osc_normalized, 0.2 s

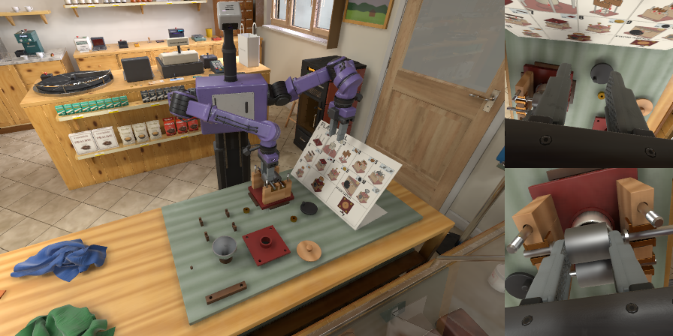R 450 96 139, 0 0 -100, -97 -23 0, 42. L 481 361 323, 0 0 -100, 97 25 0, 38. Base. Camera 1300 -119 816, -79 14 -59, 18 98 -1

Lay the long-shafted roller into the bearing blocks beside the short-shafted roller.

[-0.002, 0.002, -0.021, 0.000, 0.000, 0.000, 0.33, 0.000, 0.000, 0.000, 0.000, 0.000, 0.000, 0.20, 0.000, 0.000, 0.000]
